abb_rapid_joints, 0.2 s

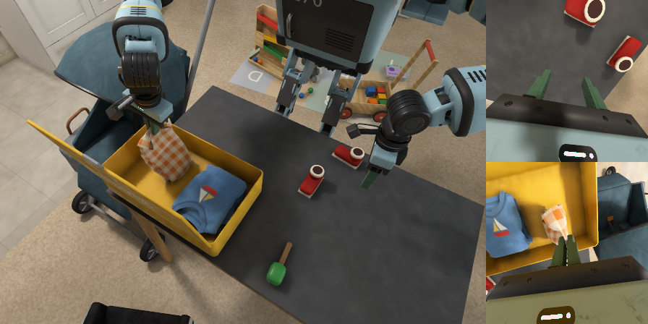R joints 101 27 -88 68 76 -91 41, 601 -235 193, 0 -17 -99, 1 -99 17, 4. L joints 112 63 -116 122 -107 67 -23, 405 303 151, 9 0 -100, -99 -9 -9, 60. Torso joints 460. Base. Camera 927 246 806, -48 -30 -82, -53 85 0
T_ROB_R: MoveAbsJ [100.7,27.4,-88.0,68.4,75.8,-91.1,41.1], vmax, fine, tool0;
T_ROB_R: g_MoveTo 4.0;
T_ROB_L: MoveAbsJ [112.2,63.3,-115.7,121.6,-106.9,66.9,-22.8], vmax, fine, tool0;
T_ROB_L: g_MoveTo 60.5;
Set_torso [459.6];
Set_base [0.0,0.0,0.0];

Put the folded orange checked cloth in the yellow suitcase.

T_ROB_R: MoveAbsJ [99.5,28.5,-88.9,68.2,73.9,-90.1,40.3], vmax, fine, tool0;
T_ROB_R: g_MoveTo 6.4;
Set_base [0.1,0.1,0.0];
